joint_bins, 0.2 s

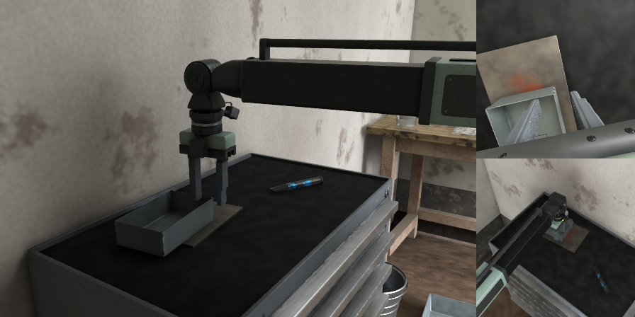R joints 40 290 0 -90 89, 668 -523 1042, 0 0 -100, -78 63 0, 50. Torso joints 799. Camera 793 383 1408, -20 -94 -29, -98 21 -1

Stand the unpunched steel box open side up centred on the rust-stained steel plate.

126 128 128 128 130 117 128
